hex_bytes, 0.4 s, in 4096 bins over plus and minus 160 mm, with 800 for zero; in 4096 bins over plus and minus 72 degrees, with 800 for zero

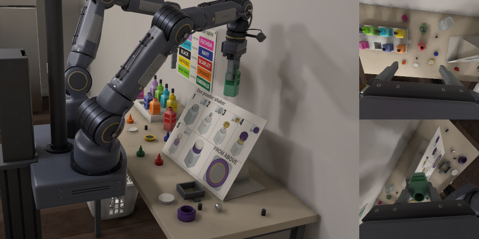R 204 368 1420, 0 100 0, -44 0 -90, 43. L -26 428 1815, 0 100 0, 39 0 -92, 110. Base. Camera 1582, 2 36 93, 100 -6 0

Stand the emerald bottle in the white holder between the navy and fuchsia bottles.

7F47F57FF800800800A428007F1805800800800000801CCA800
